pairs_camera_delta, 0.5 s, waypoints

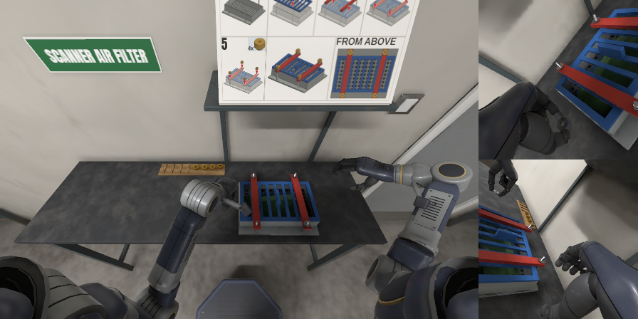R 377 75 604, -31 45 84, -76 -65 7, 65, tips 15 7 124, 21 86 126, 4 87 125, -12 87 122, -28 89 109. L -34 150 608, -1 66 75, -36 69 -62, 8, tips 15 -30 124, 15 -62 126, 7 -44 67, -10 -41 60, -21 -40 54. Base. Head 0 49. Camera 685, 0 -66 -75

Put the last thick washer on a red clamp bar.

R: position x=+0 y=+0 z=+0 grip=-1 thumb thumb_x=+0 thumb_y=+0 thumb_z=+0 index index_x=+0 index_y=+0 index_z=+0 middle middle_x=+0 middle_y=+0 middle_z=+0 ring ring_x=+0 ring_y=+0 ring_z=+0 little little_x=+0 little_y=+0 little_z=+0 | L: position x=+67 y=+33 z=-31 rotation rx=+0.0 ry=+9.3 rz=+10.5 grip=-8 thumb thumb_x=+1 thumb_y=-5 thumb_z=-1 index index_x=+1 index_y=+4 index_z=-1 middle middle_x=+0 middle_y=+0 middle_z=+0 ring ring_x=+0 ring_y=+0 ring_z=+0 little little_x=+1 little_y=+0 little_z=+0 | base forward=+0 left=+0 turn_left=+0.0
